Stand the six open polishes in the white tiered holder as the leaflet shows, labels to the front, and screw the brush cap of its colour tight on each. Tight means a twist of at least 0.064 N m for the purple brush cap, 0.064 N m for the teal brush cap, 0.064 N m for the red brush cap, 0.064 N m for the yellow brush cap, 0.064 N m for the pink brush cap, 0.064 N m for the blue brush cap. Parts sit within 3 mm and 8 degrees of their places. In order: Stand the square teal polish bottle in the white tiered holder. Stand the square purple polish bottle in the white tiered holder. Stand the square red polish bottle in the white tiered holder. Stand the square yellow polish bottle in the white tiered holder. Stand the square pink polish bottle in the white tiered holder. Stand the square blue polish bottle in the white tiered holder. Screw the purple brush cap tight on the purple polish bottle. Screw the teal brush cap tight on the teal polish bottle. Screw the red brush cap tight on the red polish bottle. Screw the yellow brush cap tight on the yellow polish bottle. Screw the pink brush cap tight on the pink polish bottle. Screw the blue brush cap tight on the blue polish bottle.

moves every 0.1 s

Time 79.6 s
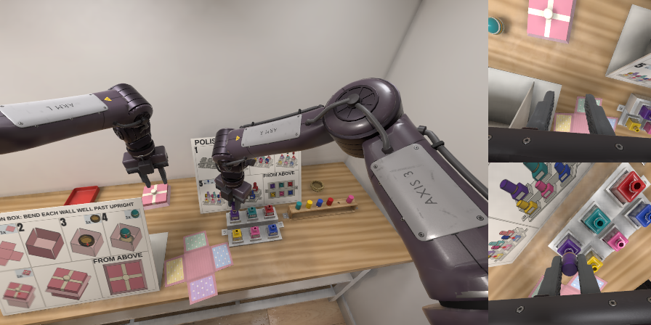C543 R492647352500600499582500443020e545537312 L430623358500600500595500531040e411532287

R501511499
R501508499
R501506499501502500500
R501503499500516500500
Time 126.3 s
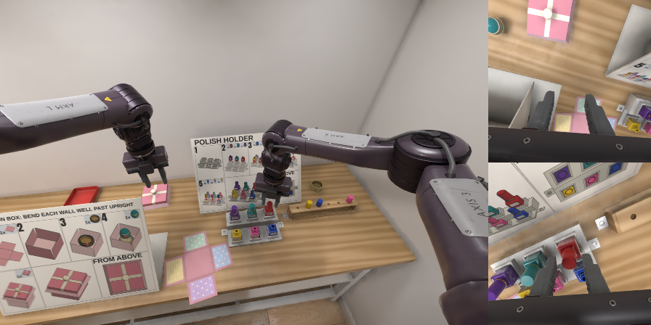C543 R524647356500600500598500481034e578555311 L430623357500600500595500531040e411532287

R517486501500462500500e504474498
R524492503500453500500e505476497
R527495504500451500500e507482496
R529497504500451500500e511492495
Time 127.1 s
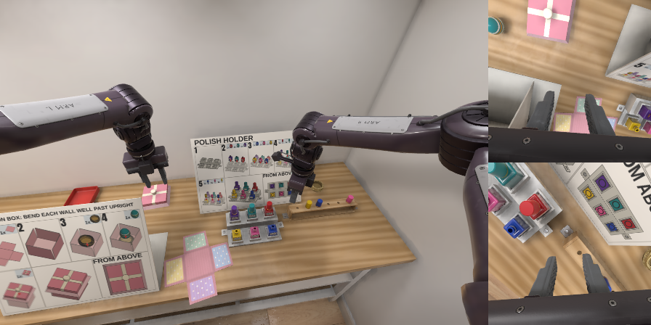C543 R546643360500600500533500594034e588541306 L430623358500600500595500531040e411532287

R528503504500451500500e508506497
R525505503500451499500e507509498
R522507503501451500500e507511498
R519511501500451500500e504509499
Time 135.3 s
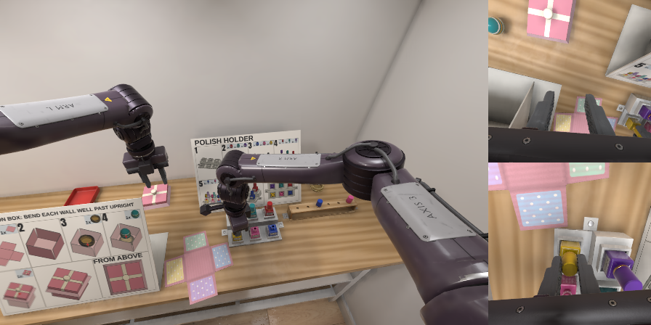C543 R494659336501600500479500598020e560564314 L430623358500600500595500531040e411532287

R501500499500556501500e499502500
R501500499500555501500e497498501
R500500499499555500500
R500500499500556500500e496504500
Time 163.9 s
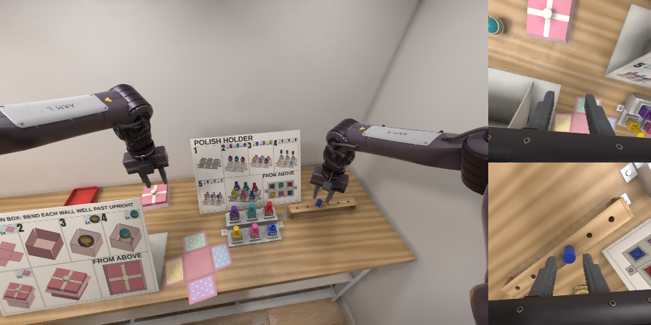C543 R572652365499600500408500538034e597548302 L430623358500600500595500531040e411532287

R500500498500496499500
hold
hold
R500499499
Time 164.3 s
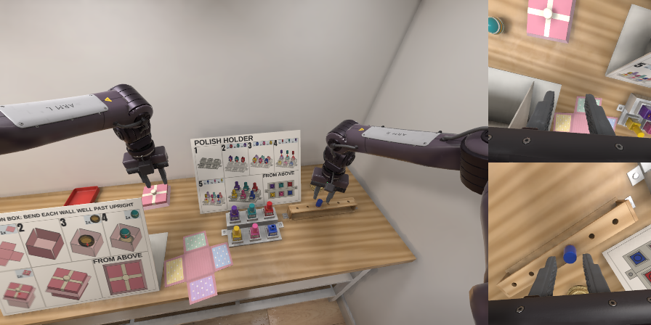C543 R573652365500600500406500535034e597548302 L430623358500600500595500531040e411532287

hold
R499503499
R499510498
R499515498
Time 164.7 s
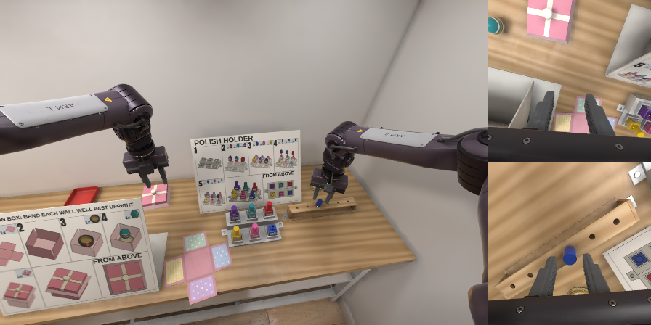C543 R573654365500600500406500535034e597550303 L430623358500600500595500531040e411532287

R499516499
R500511499
R500505498
hold
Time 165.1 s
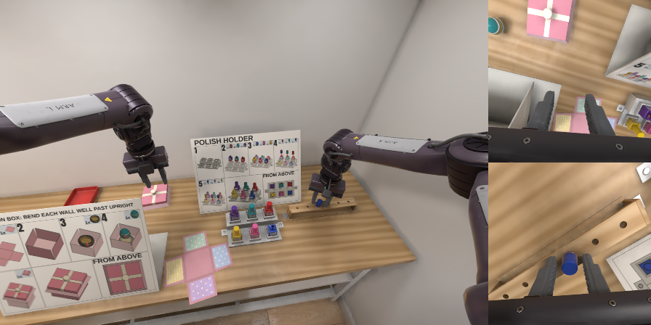C543 R573660365500600500406500535034e595552303 L430623357500600500595500531040e411532287

hold
R499498499501500500466
hold
R500499499500500500500
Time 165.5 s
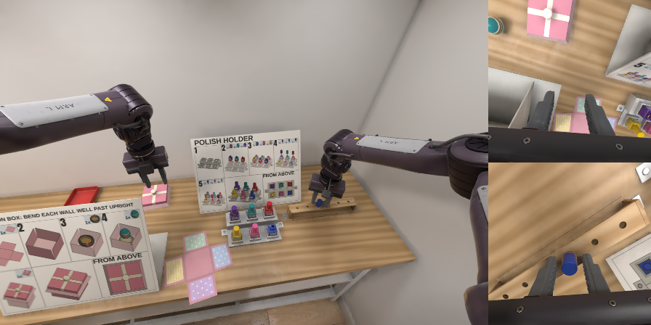C543 R572660365500600500406500535034e596552303 L430623358500600500595500531040e411532287

hold
hold
hold
hold
hold
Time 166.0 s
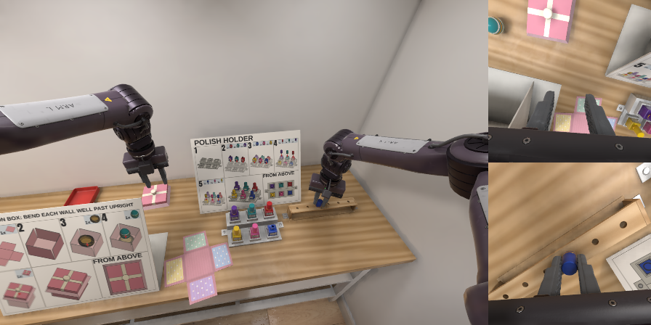C543 R573660365500600500406500535020e596552303 L430623358500600500595500531040e411532287

R499488498
R499477498500498500500
R498469498500488500500
R495467496500477500500e503488497
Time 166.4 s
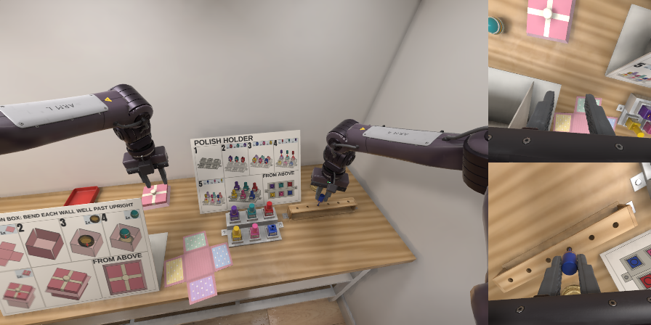C543 R572650364500600500403500523020e598548302 L430623357500600500595500531040e411532287

R487472492500466500500
R481480489499458500500
R475486487500454500500
R472490485500454500500
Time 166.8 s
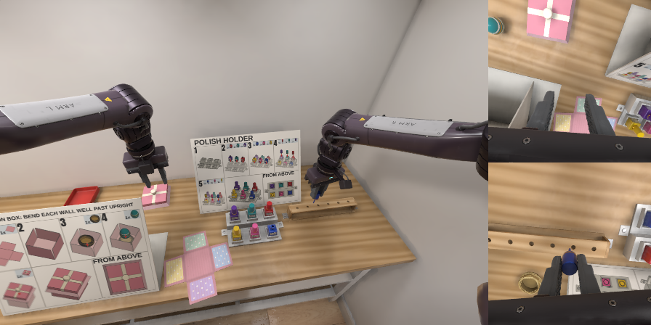C543 R563642360500600500409500459020e598542300 L430623358500600500595500531040e411532287

R470493483500454500500e491494505
R468495482500454500500e490497506
R466498482500453500500e488496507
R465499482500453500500e483493509
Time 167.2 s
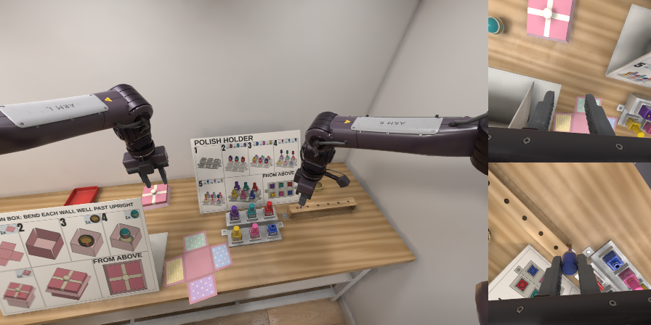C543 R549640353500600500459500409020e595539302 L430623358500600500595500531040e411532287

R466499481500454500500e484497509
R467500481499455500500e485502509
R468503482499454500500e481500510
R470505483500454501500e480496509
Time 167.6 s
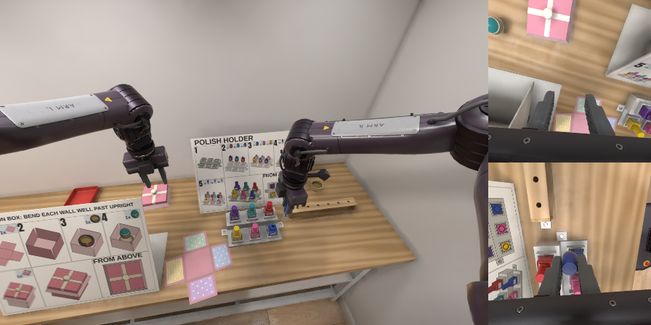C543 R534641345500600500528500404020e589538305 L430623358500600500595500531040e411532287

R473507485500455501500
R477509487500458500500
R485511491500467500500
R493510495500477500500
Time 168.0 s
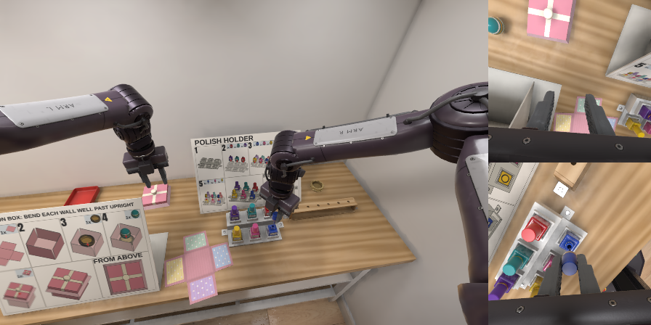C543 R526646340500600500575500434020e582537308 L430623358500600500595500531040e411532287

R498506498500488500500
hold
hold
hold
R501505499
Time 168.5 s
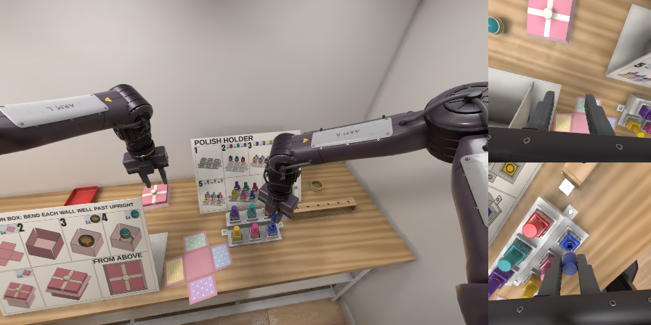C543 R526647340500600500580500440020e580537309 L430623358500600500595500531040e411532287

R501512499
R500517499
R500518499501500501500
R501515499
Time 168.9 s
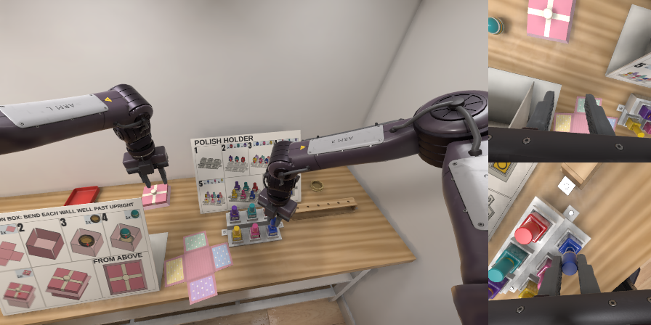C543 R526654340500600500580500440020e579541310 L430623358500600500595500531040e411532287

R501511499
R500508498
R500506498500503500500
R500503499500517500500
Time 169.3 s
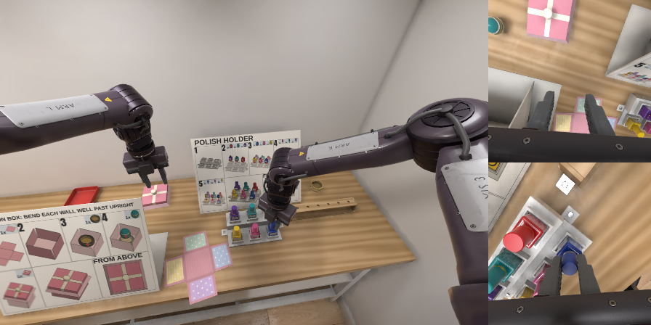C543 R526658340500600500579500439020e579544311 L430623358500600500595500531040e411532287

R500501499500532500500
R500500499500544500500
R500500499500552500500
R500500499500555500500
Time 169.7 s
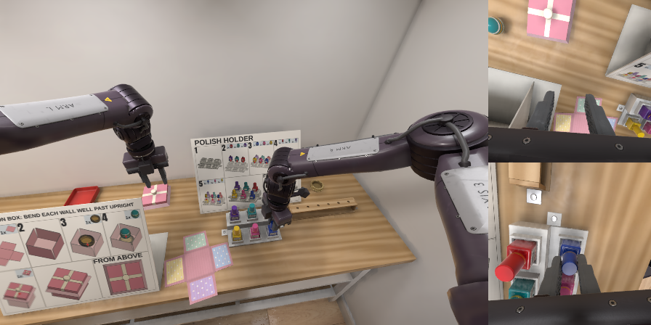C543 R526658340500600500536500407020e581549310 L430623358500600500595500531040e411532287

R500500499500556500500e503512500
R501500499500556500500
R501500499500555500500
R501500499500555500500
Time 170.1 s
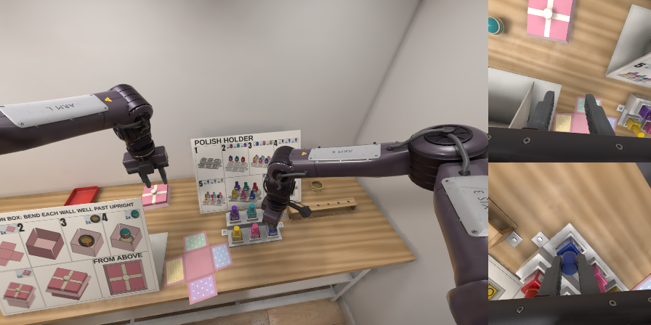C543 R526659341500600500445500417020e584554310 L430623358500600500595500531040e411532287

R501500499500555500500
R501500499500555500500
R501500499500556500500e499510500
R501500499500556500500
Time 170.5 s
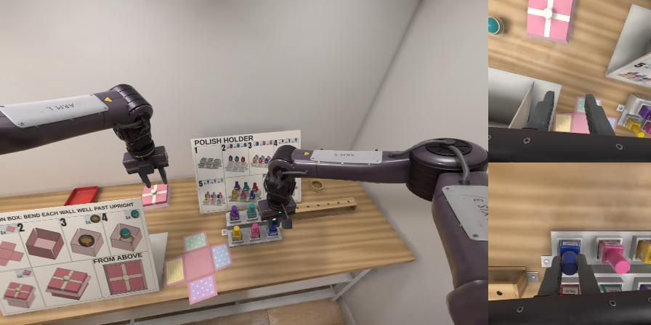C543 R526659341500600500401500487020e585559309 L430623358500600500595500531040e411532287

R501500498500555500500
R501500498500555500500
R501500498500555499500
R501500498499556499500e496504501
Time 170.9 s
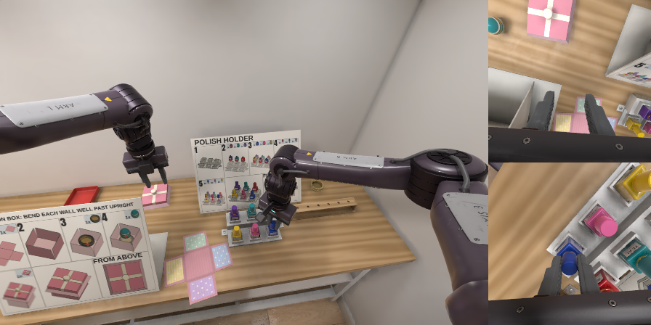C543 R526659341500600500425500566020e587564307 L430623358500600500595500531040e411532287

R500500499500556500500e496499502
R500500499500555500500
R500500498500555500500e497502501
R500500498500555500500e496499502
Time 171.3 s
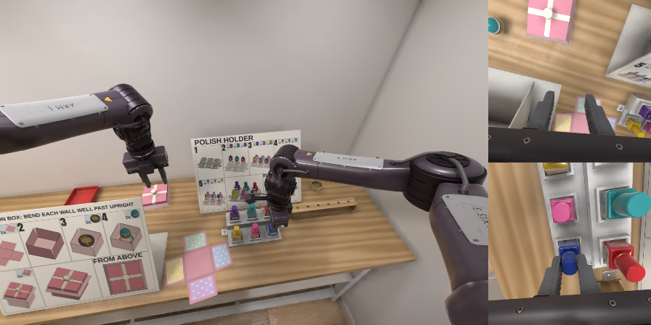C543 R526659341500600500490500600020e587565307 L430623358500600500595500531040e411532287

R500500498500555500500
R500500498500556500500e498500501
R500500498500556500500
R500500499500555500500e496499502
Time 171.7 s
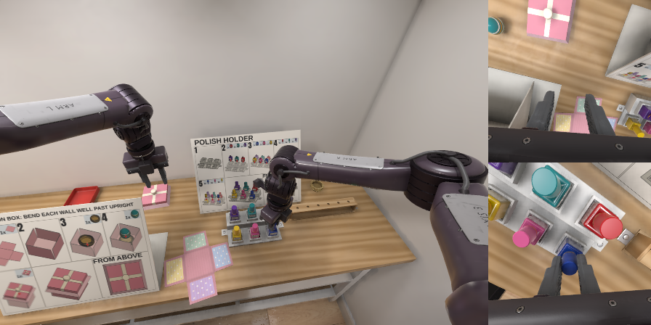C543 R526659340500600500576500565020e587565307 L430623358500600500595500531040e411532287

R500500499499554500500
R500500499500548500500
R500500498500540500515e498506500
R500500499500523500508
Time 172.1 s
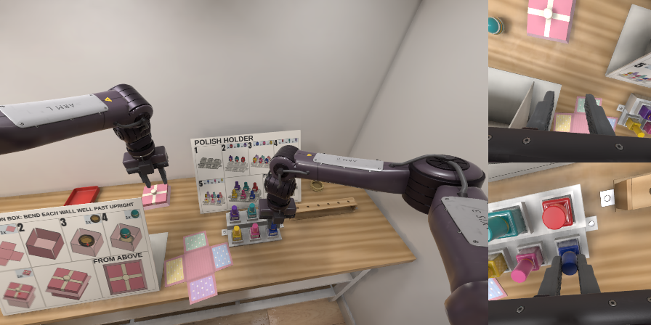C543 R526659340500600500600500498020e587566307 L430623358500600500595500531040e411532287

hold
R500499499500501500500
hold
R500499499
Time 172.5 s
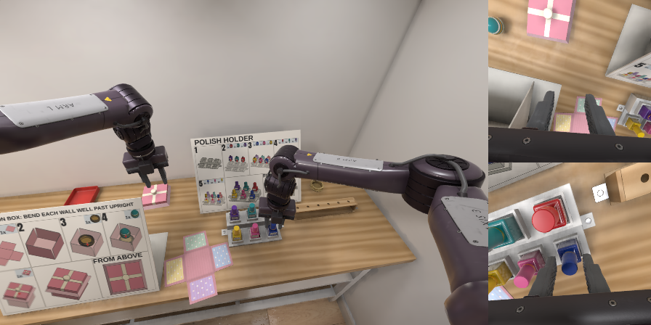C543 R526659340500600500600500491035e587567307 L430623358500600500595500531040e411532287

hold
hold
hold
hold
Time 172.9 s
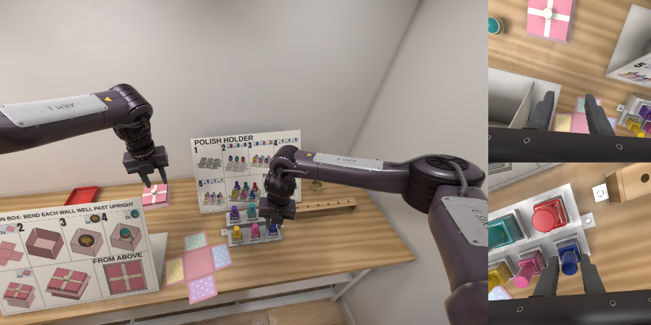C543 R526659340500600500600500491028e587567307 L430623358500600500595500531040e411532287

R500499499500497500500
R500499499500483500500
R500499499500467500500
R500499499500454500500
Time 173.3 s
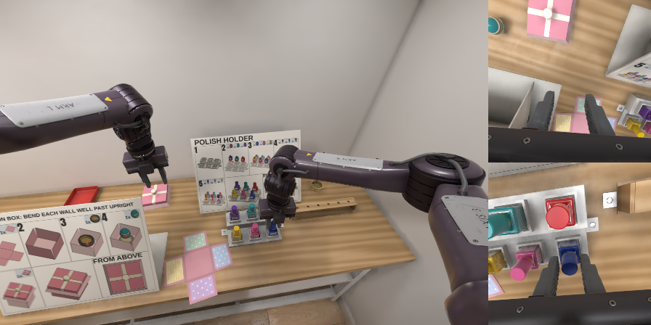C543 R526659340500600500598500517028e587566307 L430623358500600500595500531040e411532287

R500499499500447500500e495488504
R500499499500444500500
R500499499500443500500
R500499499500443501500
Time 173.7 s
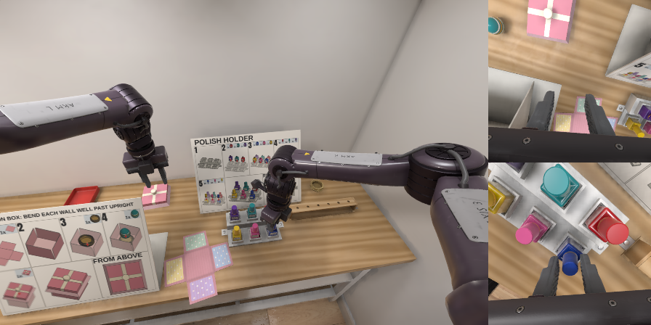C543 R526659340500600499553500585028e586561308 L430623358500600500595500531040e411532287

R500499499501443501500e494488504
R500499499501443500500
R500499499500443500500
R500499498500443500500
